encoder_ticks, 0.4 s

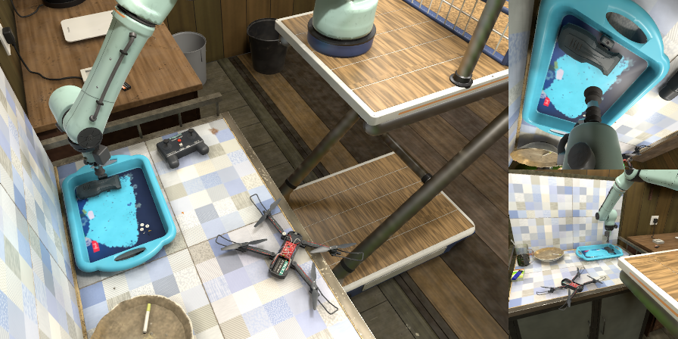R joints -6 73 2 68 -3 40 58, 935 -40 788, -1 0 -100, -75 -67 1, 40. Camera 872 731 1533, -28 -61 -74, -91 42 0
1975,2875,2070,2819,2015,2502,2703,40

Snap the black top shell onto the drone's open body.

2009,2928,2081,2723,2004,2543,2697,40
